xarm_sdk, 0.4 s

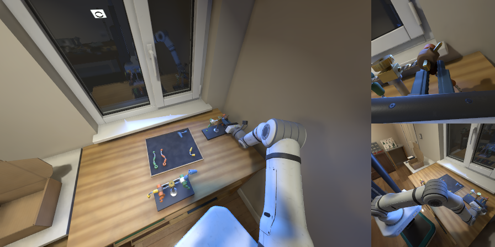R 586 542 909, 21 98 -1, 93 -20 -32, 12. Base. Head 52 47. Camera -27 212 1547, 42 53 -73, 78 -62 0
arm.set_servo_cartesian([585.9, 542.3, 909.0, -91.3, -71.4, -10.9])
arm.set_gripper_position(91)
base.move(0.0, 0.0, 0.0)
head.move(51.6, 47.1)

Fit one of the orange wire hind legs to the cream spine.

arm.set_servo_cartesian([584.1, 534.6, 908.4, -91.3, -71.3, -10.9])
arm.set_gripper_position(0)
base.move(-0.1, 0.0, 0.0)
head.move(51.5, 47.1)
